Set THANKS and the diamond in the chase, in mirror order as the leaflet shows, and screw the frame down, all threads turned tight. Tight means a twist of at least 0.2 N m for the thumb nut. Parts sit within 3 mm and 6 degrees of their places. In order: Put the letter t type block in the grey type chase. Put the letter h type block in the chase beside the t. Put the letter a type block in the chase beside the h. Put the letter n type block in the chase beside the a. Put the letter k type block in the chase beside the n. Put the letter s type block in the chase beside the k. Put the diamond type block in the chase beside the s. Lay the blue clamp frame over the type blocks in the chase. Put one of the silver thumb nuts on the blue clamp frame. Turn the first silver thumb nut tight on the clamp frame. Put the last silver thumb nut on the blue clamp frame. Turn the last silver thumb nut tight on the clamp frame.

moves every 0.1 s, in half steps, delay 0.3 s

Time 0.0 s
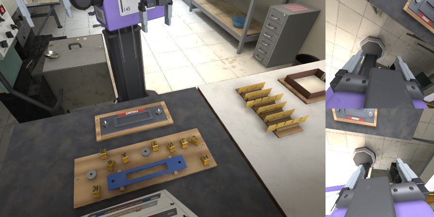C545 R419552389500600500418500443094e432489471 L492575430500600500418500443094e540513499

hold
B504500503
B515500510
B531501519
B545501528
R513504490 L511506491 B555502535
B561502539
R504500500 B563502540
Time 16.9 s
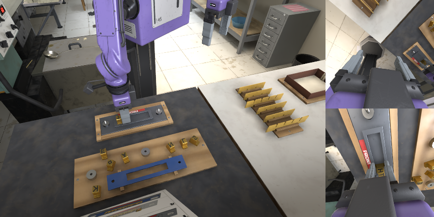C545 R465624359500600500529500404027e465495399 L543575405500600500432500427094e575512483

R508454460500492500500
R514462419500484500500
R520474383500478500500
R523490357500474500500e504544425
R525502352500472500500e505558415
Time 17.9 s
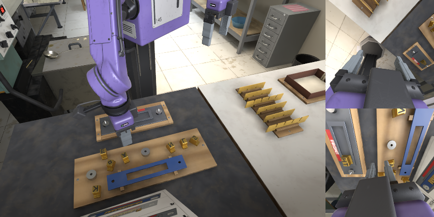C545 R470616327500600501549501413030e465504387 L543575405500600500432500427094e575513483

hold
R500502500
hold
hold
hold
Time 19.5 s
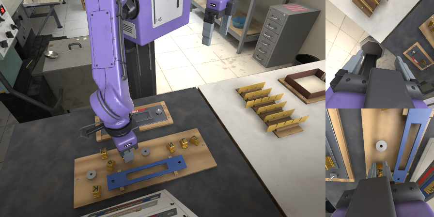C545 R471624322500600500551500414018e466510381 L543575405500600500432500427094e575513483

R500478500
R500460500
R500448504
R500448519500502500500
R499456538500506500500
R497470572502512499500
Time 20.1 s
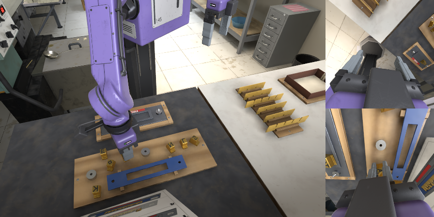C545 R471620322500600500551500414018e465507383 L543575405500600500432500427094e575513483

R495480604500518500500e510450571
R495488627500522500500e514448581
R494494637501524502500e514452585
R493504635503524501500e510460578
R492512626503524501500
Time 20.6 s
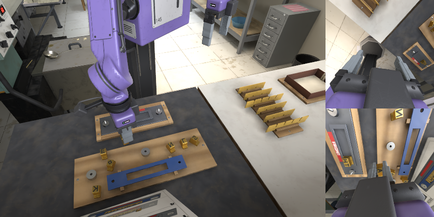C545 R471613337500600499543499410018e466498395 L543575405500600500432500427094e574513483

R493518596503518501500
R495522561
R497528530
R498534513500502500500
R500530504
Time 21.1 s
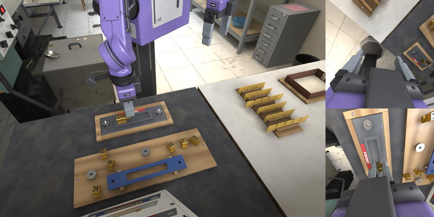C545 R470615359500600500530500405018e467492408 L543575406500600500432500427094e574513483

R501522502
R501510502500500500500
hold
hold
hold
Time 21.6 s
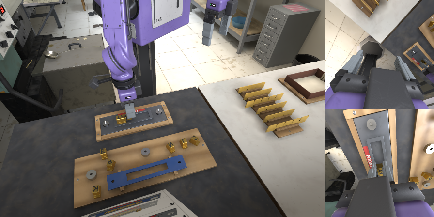C545 R470621361500600500529500404018e468494404 L543575405500600500432500427094e575513483

hold
R500500500
R497502499
R496506498
R496510498
R497512499
R497512499
R497510499
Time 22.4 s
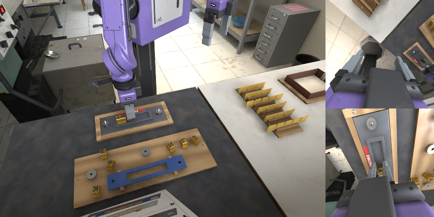C545 R469622361500600500529500404018e467494403 L543575405500600500432500427094e575513483

R497508499
R498506501500500500510
R500502500500500500509
hold
hold
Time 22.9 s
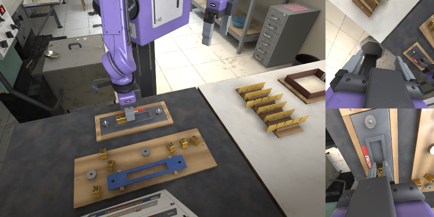C545 R469624360500600500529500404028e467495400 L543575405500600500432500427094e575513483

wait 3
R500484500
R502466499
R513456490500496500500
R530456477500494500500
R560464452500486500500
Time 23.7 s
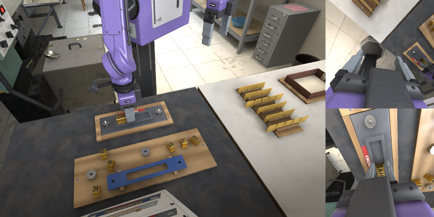C545 R469622360500600500529500404027e467494402 L543575405500600500432500427094e575513483

R586474429500482500500e541518487
R605484415500478500500e550532467
R612494411500476500500e553542456
R614500410499476498500e549548449
R610508412499476498500
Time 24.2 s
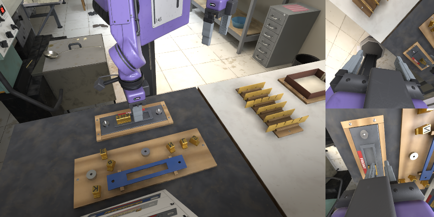C545 R481615350500600500538500407027e472495403 L543575405500600500432500427094e575513483

R598514422499478498500
R579518438499482498503
R551518460
R528516476499494498500
hold
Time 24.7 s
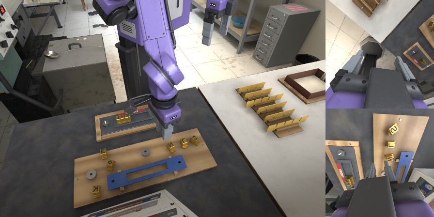C545 R502616334500600501552501415030e481506393 L543575405500600500432500427094e575512483

hold
hold
hold
hold
R501514502
R501528502
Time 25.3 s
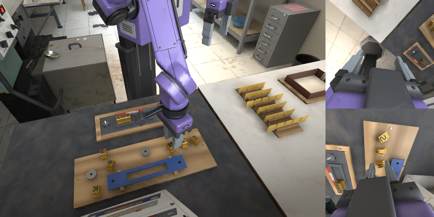C545 R505619331500600500554500416030e483509390 L543575405500600500432500427094e575512483

R501536502
R500532500
hold
R498508501500502500482
hold
hold
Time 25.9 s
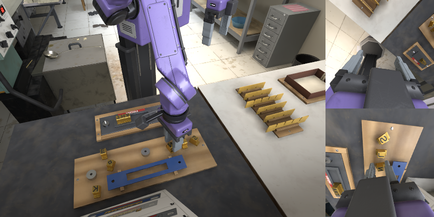C545 R505624331500600500554500416030e484512388 L543575405500600500432500427094e575513483

R502500499
R502500499500500500492
R502490499
R500478500
R500460500
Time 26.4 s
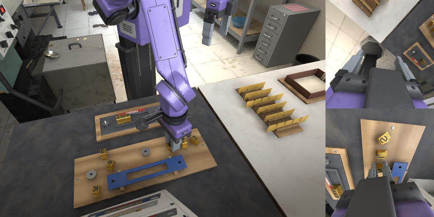C545 R505624331500600500554500416018e484512388 L543575405500600500432500427094e575512483

R498448504e495474526
R486448516500502500500
R469458530500506500500
R439470558500514500500
R414480582500520500500
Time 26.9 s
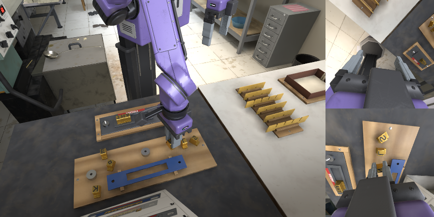C545 R505617331500600500553500416018e483508391 L543575405500600500432500427094e575513483

R396488603501526502500
R387496611501528502500e457444568
R389504610501528502500e460454562
R396512603501526502500e463464551
R421518578501520502500e471478529
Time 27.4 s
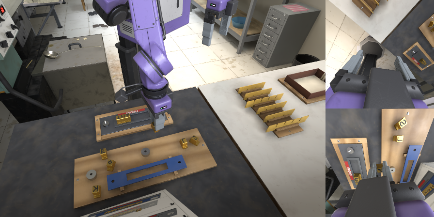C545 R489613347501600499542499409018e475497403 L543575405500600500432500427094e574513483

R449522552e483492510
R475528524501506502500e495504489
R489534509e502512476
R497530502e503512475
R498522501e502510480
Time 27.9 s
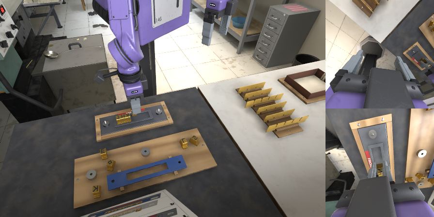C545 R474616362500600500530500404018e469492408 L542575405500600500432500427094e575513483

Re501504490
hold
R503500501
hold
hold
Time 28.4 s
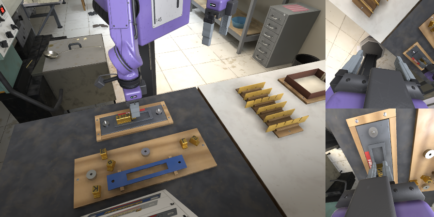C545 R473621362500600500529500404018e470494405 L543575405500600500432500427094e575512483

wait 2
R498500501
R497502499
R496506500
R497510499
R497512499
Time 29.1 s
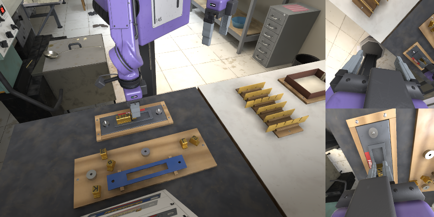C545 R474621362500600500529500404018e470494404 L543575405500600500432500427094e575513483

R497512499
R497510499
hold
R500504500500500500510
R500502500500500500509
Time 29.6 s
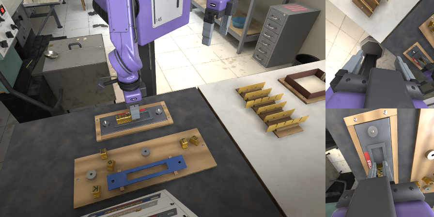C545 R473623362500600500529500404018e470495402 L543575405500600500432500427094e575513483

hold
hold
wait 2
R500482500
R499466498
R493456481500502500500
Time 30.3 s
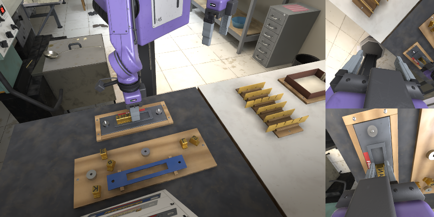C545 R473624362500600500529500404027e470495401 L543575405500600500432500427094e575513483

R487458459
R474468415500506500500e490510476
R463476377500508500500e488526446
R454486350500508500500e486540422
R451490338500508500500e481552411
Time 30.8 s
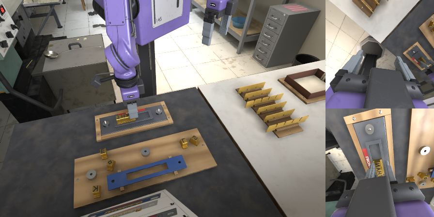C545 R471617356500600500528500404027e468493404 L543575406500600500432500427094e575513483

R447496336500510500500e477562404
R447500336498510501500e474572403
R448506337498510501500e472584404
R451510342498510501500e470594408
R458514362e473596421
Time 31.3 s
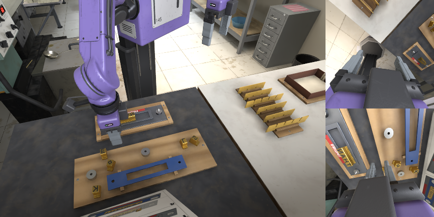C545 R462615325500600501522501402027e464504387 L543575405500600500432500427094e575512483

R466516390497506499503
R478518429497504499500
R488514461
R497510483
hold
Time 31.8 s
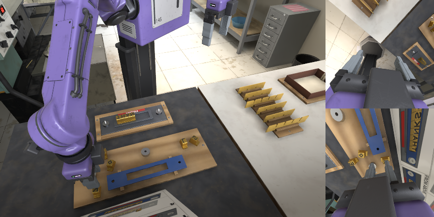C545 R453617298500600501517501401030e458522371 L543575405500600500432500427094e575513483

hold
hold
hold
hold
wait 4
R501500502
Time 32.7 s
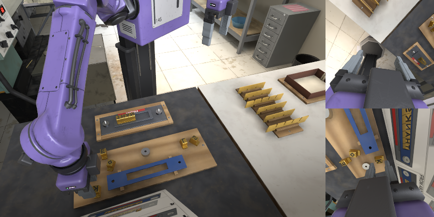C545 R453619296500600500516500401030e458524370 L543575405500600500432500427094e575513483

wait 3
R503512501
R504526502
R502534503
R501530502
R498520501
R500510500500500500482
hold
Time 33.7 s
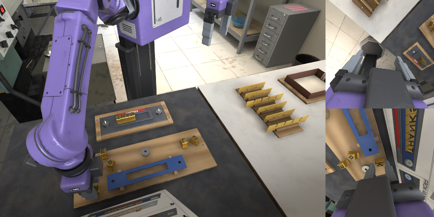C545 R453623297500600500517500401030e458526369 L543575405500600500432500427094e575513483

hold
R500500500
R500498500500500500492
R500490500
R500478500
R500460500
R500448504500502500500
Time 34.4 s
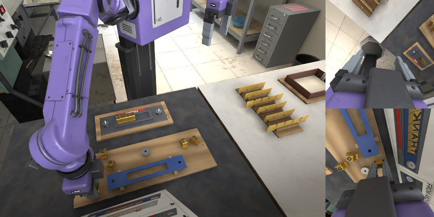C545 R453624297500600500517500401018e458527369 L543575405500600500432500427094e575513483

R504450514500516500500
R511462530500538500500
R523474556500574500500e545448540
R531482582500606500500e567442553
R537486599501628502500
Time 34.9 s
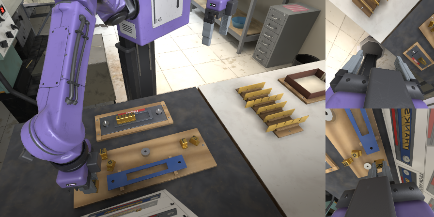C545 R454616298500600500509500400018e458521372 L543575405500600500432500427094e575513483

R537488611501640502500
R538492613503644501500
R538496613502644499500e583464578
R540498612502644499500e584474580
R541500613502646499500e581482584
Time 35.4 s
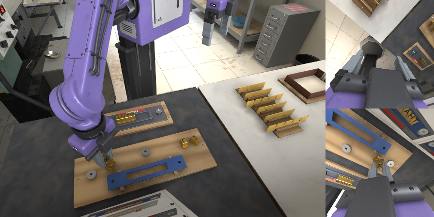C545 R461613317500600499432499427018e473509384 L543575405500600500432500427094e574513483

R541500613502646499500e576486587
R542502615502646499500e571492590
R542504612502644499500e555488591
R542508612502644499500e523474584
R540510609502640499500e496464575
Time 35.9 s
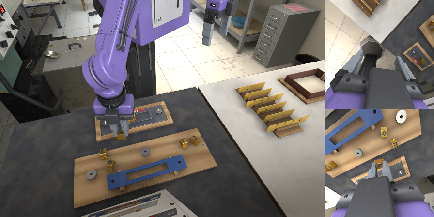C545 R469613339500600499402500520018e490505402 L543575405500600500432500427094e574513483

R536512602502630499500e476460561
R525514576502598499500e475470541
R517516548502562499500e483482518
R509524523502530499500e491496494
R505530509e496504479
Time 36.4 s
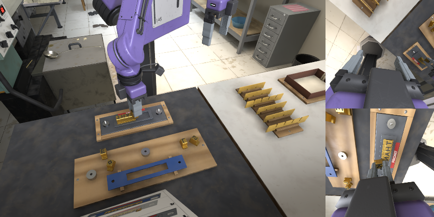C545 R477615360500600499458500591018e491499416 L543575405500600500432500427094e574513483

R502530503e499508475
R501522502e500506481
Re501504490
hold
hold
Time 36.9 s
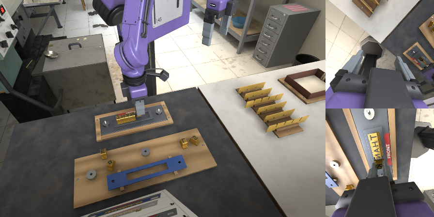C545 R478620363500600500471500596018e490499414 L543575405500600500432500427094e575513483

hold
R497502499
R495504499
R495508499
R496510498
R497512499
R498512501
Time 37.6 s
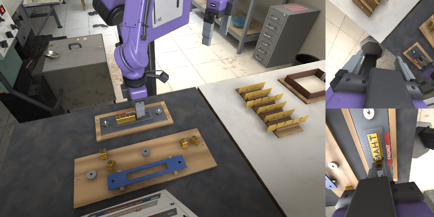C545 R477621363500600500471500596018e490500412 L543575405500600500432500427094e575513483

R498510501
hold
R500504500500500500510
R500500500500500500509
hold
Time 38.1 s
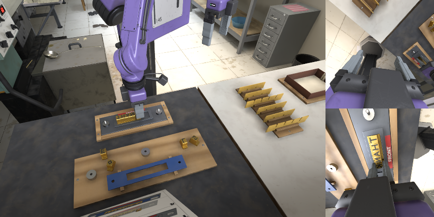C545 R477624363500600500471500596018e489500410 L543575405500600500432500427094e575513483

hold
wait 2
R500484500
R502468499
R518456491498494501500
R540456481499484503500
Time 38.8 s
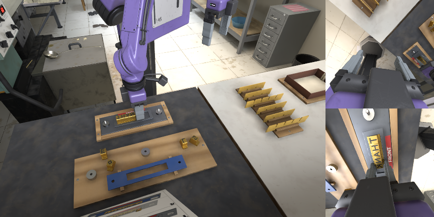C545 R477623363500600500471500596027e489500410 L543575405500600500432500427094e575513483

R577464461501470502500e510502513
R611474440500456500500e512512488
R636486427502448499500
R644494422500444500500
R647500422500442500500
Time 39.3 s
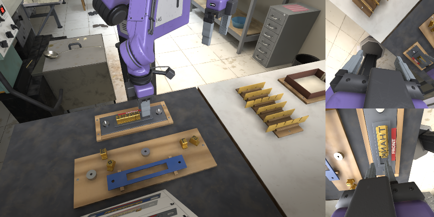C545 R487616358500600500458500591027e491500415 L543575406500600500432500427094e575513483

R644506425499442498500
R627512435499450498500
R601518446499460498503
R565520465499474498500
R535518481
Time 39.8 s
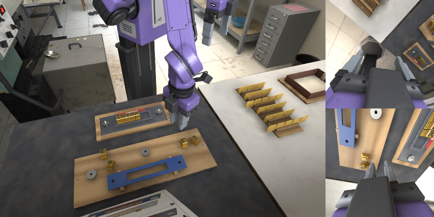C545 R515615342499600500426499568027e497509406 L543575405500600500432500427094e575512483

hold
R505504497499498498500
hold
hold
hold
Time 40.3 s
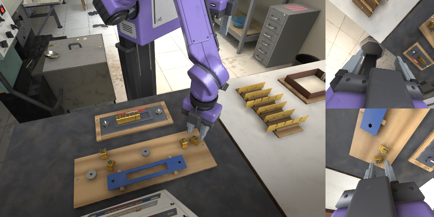C545 R524618337500600500419500559030e500514401 L543575405500600500432500427094e575512483

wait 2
R500514500
R498528501
R498536501
R497532499
hold
R500508500500502500482
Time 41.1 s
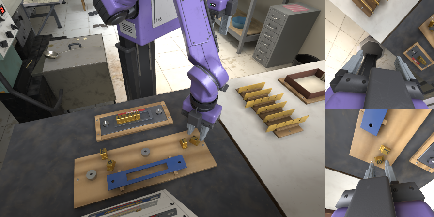C545 R524621337500600500419500559030e500516400 L543575405500600500432500427094e575513483

hold
hold
hold
hold
R501490502500500500492
